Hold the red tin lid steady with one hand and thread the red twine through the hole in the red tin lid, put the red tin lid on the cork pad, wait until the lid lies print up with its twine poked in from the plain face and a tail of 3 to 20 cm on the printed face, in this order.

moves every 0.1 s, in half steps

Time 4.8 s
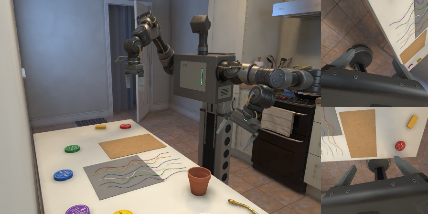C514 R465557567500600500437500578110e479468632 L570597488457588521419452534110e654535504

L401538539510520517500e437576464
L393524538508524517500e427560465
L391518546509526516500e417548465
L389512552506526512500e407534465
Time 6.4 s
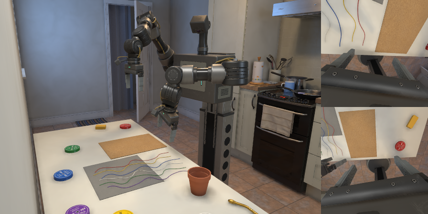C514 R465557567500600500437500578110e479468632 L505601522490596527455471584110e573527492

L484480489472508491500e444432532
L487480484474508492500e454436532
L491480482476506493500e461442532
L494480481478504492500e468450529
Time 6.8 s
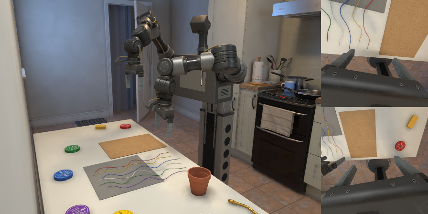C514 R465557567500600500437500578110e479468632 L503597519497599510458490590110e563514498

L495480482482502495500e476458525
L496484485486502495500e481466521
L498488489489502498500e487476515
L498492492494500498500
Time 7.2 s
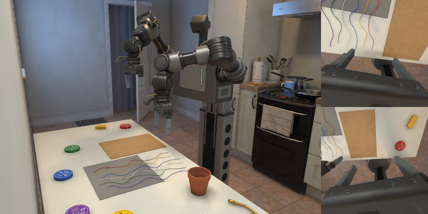C514 R465557567500600500437500578110e479468632 L502594516500600501459499591110e559506503

L499496497496500499500
hold
L500500500500500500500
hold
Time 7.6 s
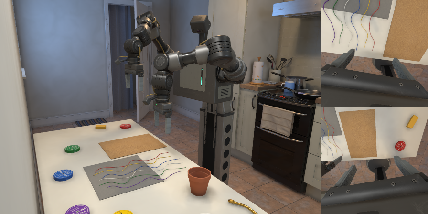C514 R465557567500600500437500578110e479468632 L502594516500600500458500591110e559506503

hold
B500500501
B500500507
B500500518
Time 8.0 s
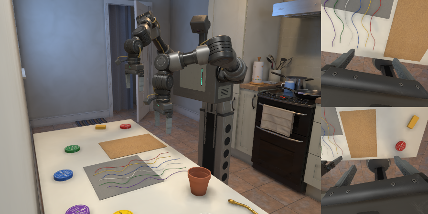C514 R466557566500600500436500577110e479468631 L503594515500600500457500590110e560506503

B500500530
L504500498 B500500540
R505500496 B500500549
L504500498 B500500558
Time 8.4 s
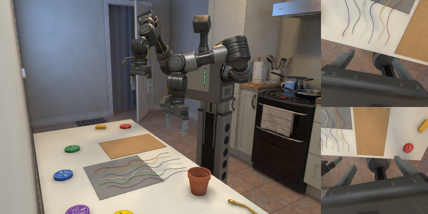C514 R477557552500600500427500568110e481468621 L521594507500600500446500584110e576506502

B500500566
B500500571
R503498499 B500500574
L502498501 B500500578
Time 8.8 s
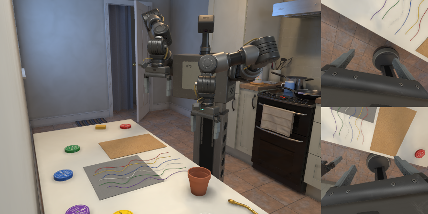C514 R499557534500600500414500551110e488468602 L552594499500600500429500571110e605506506

L502498501 B500500580
B500500579
B499500577
L499500502 B499500574
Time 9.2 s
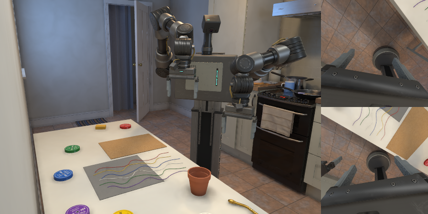C514 R528557519500600500404500529110e500468583 L587594498500600500414500552110e637506517

B500500568
B500500561
B500500554
L497500501 B500500544
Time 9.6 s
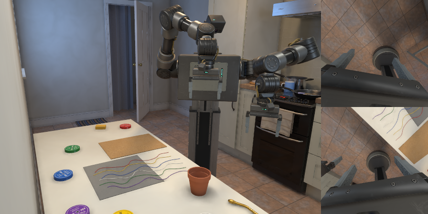C514 R550557513500600500401500512110e513468570 L612594502500600500407500536110e660506532

R497500501 B500500535
B500500524
L497498501 B500500513
R494500501 L496498499 B504500504
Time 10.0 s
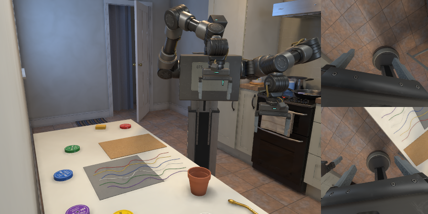C514 R559557512500600500400500505110e519468566 L621594505500600500405500530110e668506539

B514500500
B529500499
B542500499
B552500499
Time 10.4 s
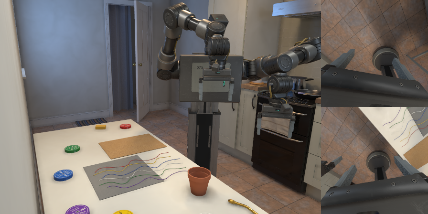C514 R558557499500600500400500505110e518468555 L620593492500600500405500530110e668506528

B556500499
B555500499
L498498503 B548500499
B536500500
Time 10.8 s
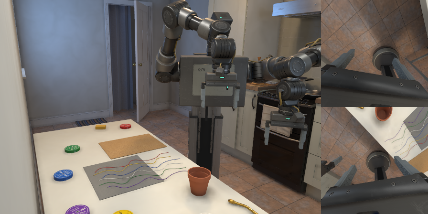C514 R556558476500600500400500506110e517468532 L618594468500600500405500530110e666506505

B522500500
B508500499
B500500494
B499500487
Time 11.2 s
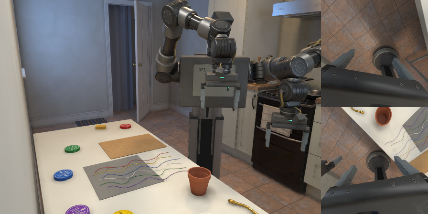C514 R554557473500600500400500507110e516468527 L617594465500600500405500531110e665506498

B500500477
B500500468
R495504494 L496502495 B500500459
B500500452
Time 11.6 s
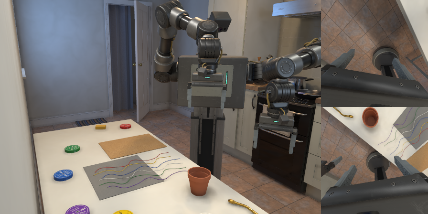C514 R540558475500600500402500517110e509468532 L602594460500600500409500541110e655506490

B500500445
L498498503 B500500439
B500500433
R498500499 B500500428
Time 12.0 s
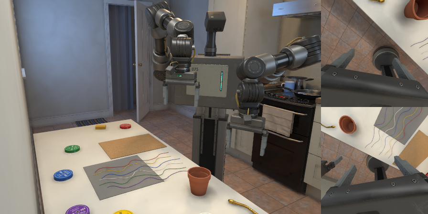C514 R516557484500600500407500536110e497468545 L574594458500600500418500558110e633506477

L498500499 B500500424
R498498503 B500500421
L498498503 B500500418
B500500417
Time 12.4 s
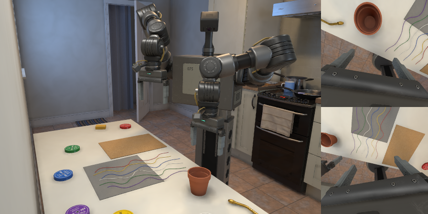C514 R489557500500600500418500557110e485468564 L538594461500600500434500575110e601506466

B500500417
B500500419
B500500419
B500500422
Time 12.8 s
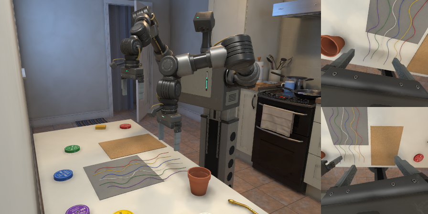C514 R466557524500600500434500575110e477468586 L504594474500600500455500589110e566506463

B500500426
B500500432
B500500436
L504500498 B500500442
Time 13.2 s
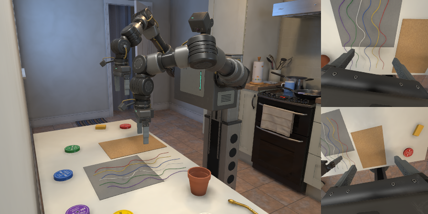C514 R452557547500600500451500587110e476468606 L479594490500600500474500596110e536506467

B500500448
R501500498 B500500457
B500500465
B500500472
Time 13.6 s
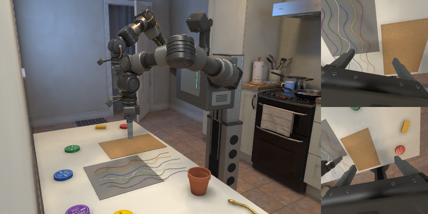C514 R445557562500600500462500592110e477468619 L466594502500600500486500599110e518506473

B500500481
L501500498 B501500490
R502500497 L502500497
hold
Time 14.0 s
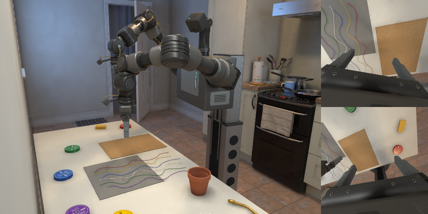C514 R444557565500600500464500593110e477468623 L463594505500600500489500599110e513506475

hold
hold
R501498503
hold
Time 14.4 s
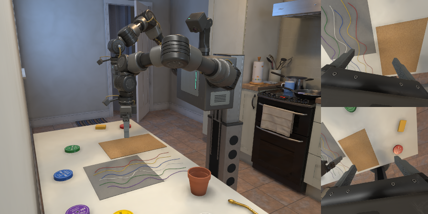C514 R444557565500600500464500593110e477468622 L463594505500600500489500599110e513506475

hold
hold
R500500500500526500500 L500500500500528500460
R500500500500554500500 L500500500500558500460
R500500500500582500500 L500498500500586500460
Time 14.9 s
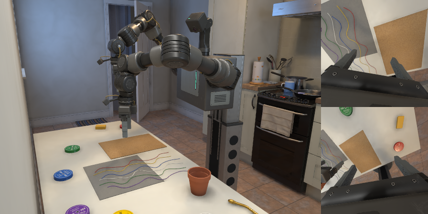C514 R444557565500600500482500598110e476468623 L463594505500600500508500600091e513506475

R500500500500598500500 L499498502500602500460e502482508
R500500500500608500500 L500500500500612500460
R502500501500610500500 L502500501500614500461
R502498501500608500500 L502500501500614500500e502478511
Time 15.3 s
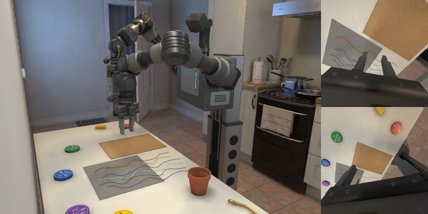C514 R444557565500600500553500585110e472472624 L463594505500600500575500566034e514502477

R500500500500608500500 L500500500500614500500
R500500500500610500500 L500498500500614500500
R500500500500608500500 L499498502500614500500
R500500500500610500500 L500500500500614500500e500498500
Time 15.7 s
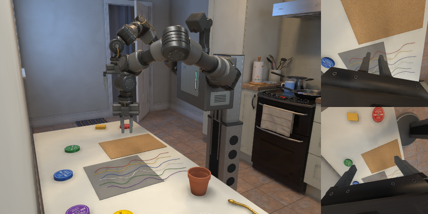C514 R444557565500600500597500523110e467476625 L463594505500600500600500491024e514499479

R500500500500608500500 L500500500502614501500
R500500500500608500500e491512499 L500500500502614501500e501504496
R500500500502610501500 L500500500500616500500
R502500501502610501500e502500497 L502500501500614500500
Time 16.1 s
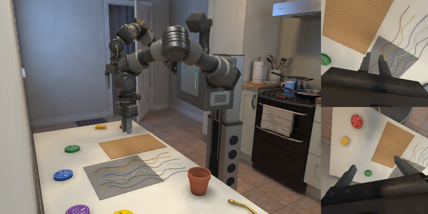C514 R444557565500600500586500449110e464479625 L463594505500600500562500422024e514499479

R502500501500610500500e500498500 L502498501500616500500e498500499
R502498501500610500500e502496501 L500498500500616500500
R500500500500610500500e503496499 L500500500500614500500e501504496
R498500499500610500500e503498499 L500500500500614500500
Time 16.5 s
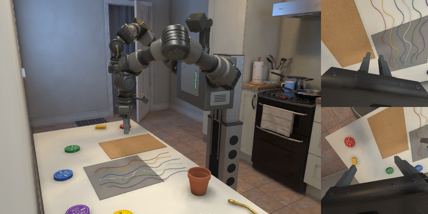C514 R444557565500600500524500403110e465478625 L463594505500600500486500401024e513498479

R500500500500606500500e502498501 L500500500500614500500e501502498
R502500501500596500500 L500500500500616500500e502508494
R501502503500580500500e499498504 L500500500502616501500
R501512513497554498500 L500500500500614500500e501500498
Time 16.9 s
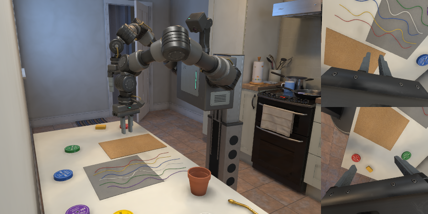C514 R444557565500600500458500409110e464479625 L463594505500600500418500443024e514499479

R504524527493530495500 L500498500500612500500
R504542547488524489500 L501500503500602500500
R502554560485526487500 L499500504500584500500
R503564570483530486500 L508504506500556500500
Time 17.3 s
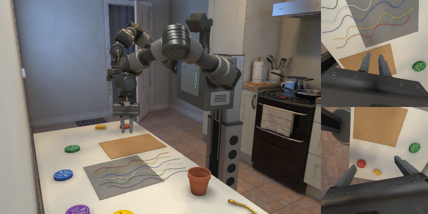C514 R445565573505600493439497421110e455484639 L463594505500600500401500511024e514497480

R506564569482530488500 L523508506500530500500
R507562568482530488500 L543514508500524500500
R508562566483530486500 L557518512500530500500
R507562568483532486500 L562522516500534500500
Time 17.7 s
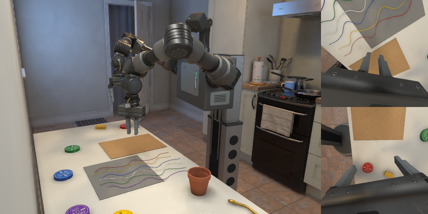C514 R446578587511597478423495436110e445498663 L471597507500600500405500533024e516497477

R506564569483532486500 L564522517500534500500
R503562570482530488500 L564524517501534498500
R504562568482530488500 L564522517501534498500
R504560566483530486500 L564524517500536500500e510528475
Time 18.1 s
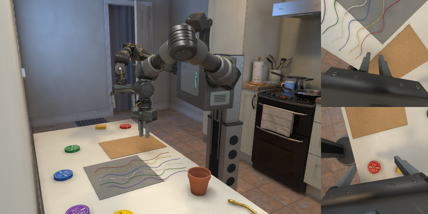C514 R446591601514592464410496456110e444514687 L483601510500600500416500555024e520498473

R505558564483530486500 L564524517500536500500e508534474
R501548552487524491500 L565524515500534500500e507522483
R501534537490516493500 L562522516501534498500e504514491
R501518520495508497500 L550516512501528498500
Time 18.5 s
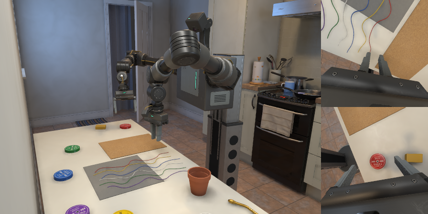C514 R447601612513587453404499472110e449525704 L496606514500600500433500574024e521503469

L534512507500518500500
L518506502500508500500
hold
hold
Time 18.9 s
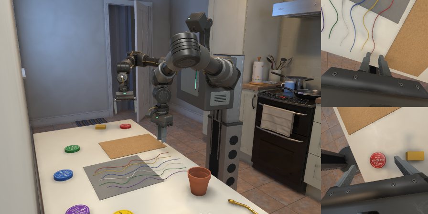C514 R447602613513587452404500473110e449526705 L501608515500600500439500579024e521504468

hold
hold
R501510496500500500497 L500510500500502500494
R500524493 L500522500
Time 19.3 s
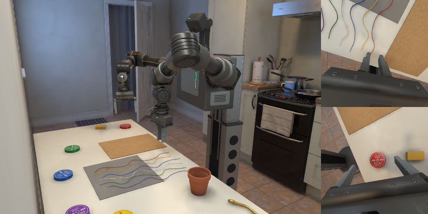C514 R447602612513587452404500473109e449526705 L501608515500600500440500580024e521505468

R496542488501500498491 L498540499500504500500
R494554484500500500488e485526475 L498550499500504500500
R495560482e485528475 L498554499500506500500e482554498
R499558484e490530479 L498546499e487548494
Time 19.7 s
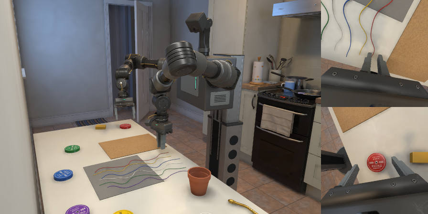C514 R446613609513587452404500473095e446531701 L501618515500600500442500581018e518513468

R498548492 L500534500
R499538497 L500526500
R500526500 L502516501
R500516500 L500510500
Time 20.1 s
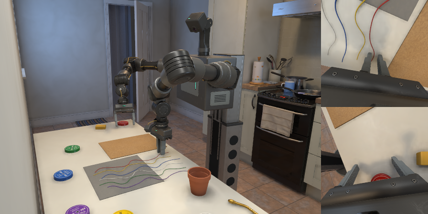C514 R446621608513587452404500473095e445537698 L501624515500600500443500582018e516519467

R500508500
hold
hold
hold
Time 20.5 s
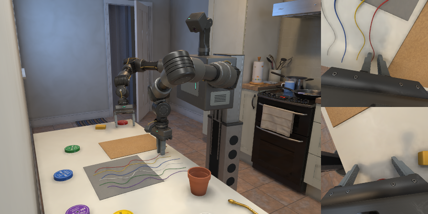C514 R446622608513587452404500473095e445537698 L501624515500600500443500582018e516519467

R502470494
R503444492
R502450497
R497474508
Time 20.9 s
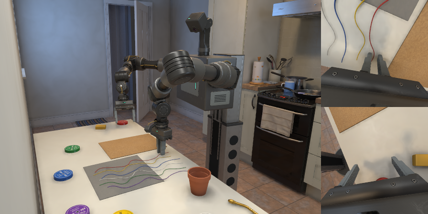C514 R446615608513587452404499473095e445533699 L501624515500600500443500582017e516519467

R488488528
R479494551e523490545
R473498571e531490553
R470504576
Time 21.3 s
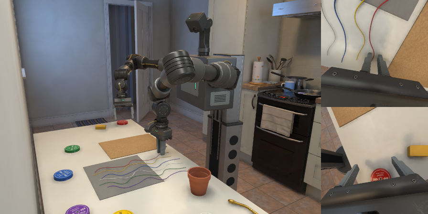C514 R442613617513587452404500473095e449531707 L501624515500600500443500582018e516519467

R475516561
R483530542
R491536520
R497536508
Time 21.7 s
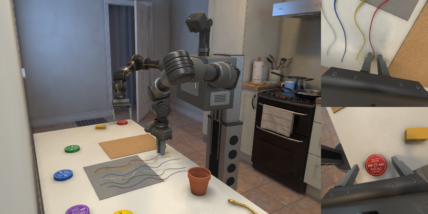C514 R438618626513587452404500473095e453534713 L501624515500600500443500582018e516519467

R498526499
R501518498
hold
R500504500
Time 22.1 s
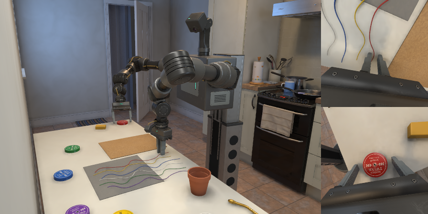C514 R438622626513587452404500473095e453536712 L501624515500600500443500582018e516519467

hold
hold
hold
R500500500500500500493 L500502500500500500493
hold
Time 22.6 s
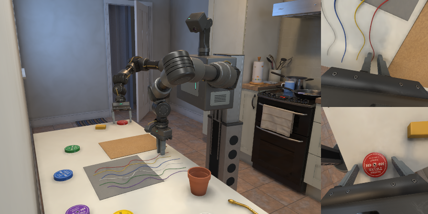C514 R438622626513587452404500473089e453536712 L501624515500600500443500582018e516519467

hold
R500498500500500500493 L500504500500500500495
hold
R500500500500500500493 L500502500500500500497
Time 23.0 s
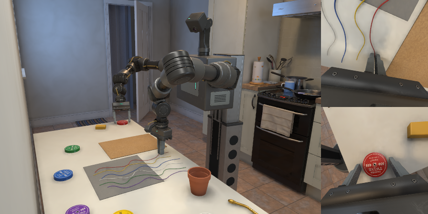C514 R438622627513587452404500473075e453536712 L500624515500600500443500582001e516519468

hold
R499500497501500498493
hold
R500500500500500500493
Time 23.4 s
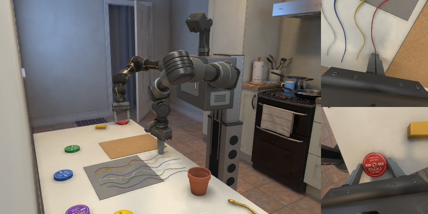C514 R438622626514587452404500473070e452536711 L500624515500600500443500582000e516519468

hold
R500500500
R500500500500500500504
hold
R500500500
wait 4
R500484500 L498486499
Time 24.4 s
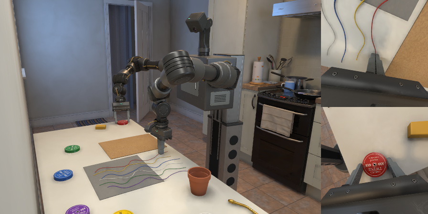C514 R438622627514587452404500473069e453536712 L501624515500600500443500582000e516519468

R501468498 L495468497
R503450492498504496500 L492442494
R509444484496508492500 L490428493501498498500
R512452469493514485500e498482499 L487432498504488498500
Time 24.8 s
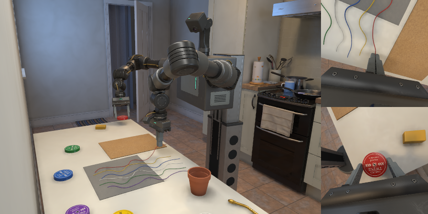C514 R439612624514585450403503477069e454533713 L499612514500600501441499581000e520511467

R516466455490520479500 L483450503507478497500
R517476446488522475500 L478464507511470495500e518476495
R519478445487524474500 L477472509512466496500e517484492
R520478446487524474500 L479476510512466496500
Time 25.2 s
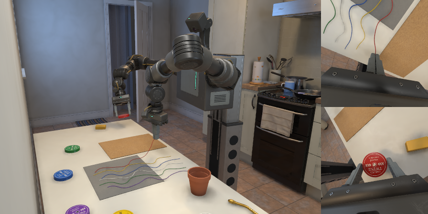C514 R443607614520578441402519492069e452533711 L494604516502600508425496567000e524506466

R522478447487526474500 L480476511512466496500
R519478448487526474500 L479476510513464495500
R516480448487524474500 L476480510513464495500
R515486450487524474500 L472488510512464496500
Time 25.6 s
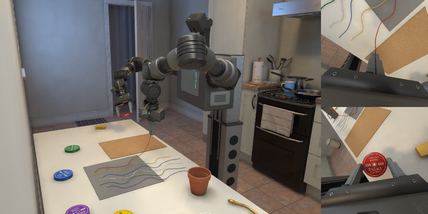C514 R447603603522568431407537507069e451537709 L490600518502598518411493545000e527506464

R513492456487524474500 L467498509512466496500
R514494459487526474500 L463506508512464496500
R513494460487526474500e499522497 L460510509512464496500
R511496459488524475500e497522493 L460510509512464496500
